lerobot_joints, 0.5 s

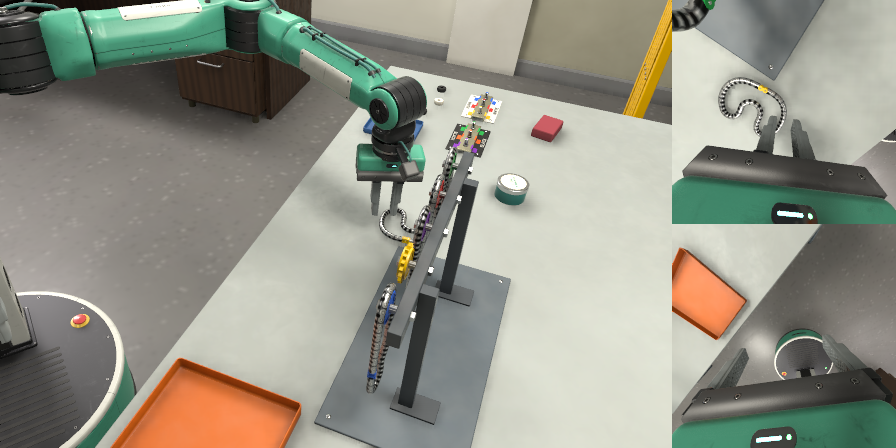R joints 104 2 -87 68 -78 98 -113, 625 84 223, 0 0 -100, 0 -100 0, 110. L joints 105 88 -108 77 91 -87 -39, 467 741 51, 0 0 -100, -48 -88 0, 22. Torso joints 515. Camera 1124 217 704, -64 42 -64, 51 86 5
{"right_j1.pos": 104.4, "right_j2.pos": 2.4, "right_j3.pos": -87.2, "right_j4.pos": 67.6, "right_j5.pos": -78.0, "right_j6.pos": 98.4, "right_j7.pos": -113.4, "right_grip.pos": 100, "left_j1.pos": 105.4, "left_j2.pos": 87.9, "left_j3.pos": -108.0, "left_j4.pos": 77.3, "left_j5.pos": 90.8, "left_j6.pos": -87.4, "left_j7.pos": -39.5, "left_grip.pos": 20, "t1.pos": 515.1}

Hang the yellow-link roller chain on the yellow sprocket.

{"right_j1.pos": 104.4, "right_j2.pos": 2.4, "right_j3.pos": -87.2, "right_j4.pos": 67.6, "right_j5.pos": -78.0, "right_j6.pos": 98.4, "right_j7.pos": -113.5, "right_grip.pos": 100, "left_j1.pos": 101.3, "left_j2.pos": 87.9, "left_j3.pos": -109.7, "left_j4.pos": 76.9, "left_j5.pos": 92.0, "left_j6.pos": -81.8, "left_j7.pos": -39.9, "left_grip.pos": 20, "t1.pos": 515.1}
